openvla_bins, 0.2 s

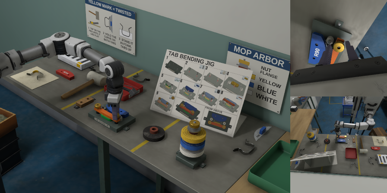R -129 80 1704, -1 86 51, -13 51 -85, 39. Base. Camera 1816, 2 -86 -52

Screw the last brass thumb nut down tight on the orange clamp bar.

128 128 128 129 60 87 89 128 128 128
